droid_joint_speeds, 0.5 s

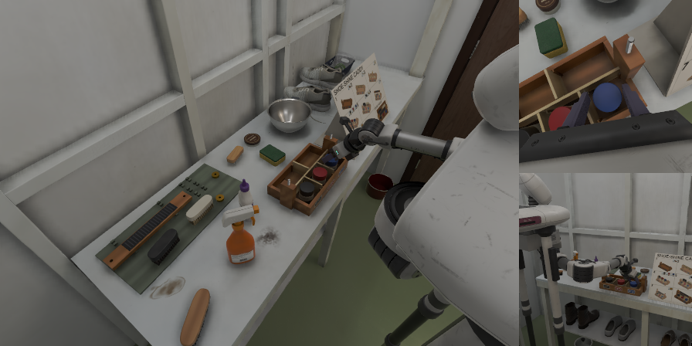R joints 111 92 -98 120 -104 49 21, 628 -339 78, 56 -6 -82, -11 -99 0, 58. Torso joints 684. Base. Camera 205 398 795, 53 -47 -70, -68 -73 -3

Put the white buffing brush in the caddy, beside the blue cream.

[-0.22, 0.28, 0.31, 0.26, -0.07, 0.34, 0.92, 0.47, 0.000, 0.000, 0.000, 0.000]
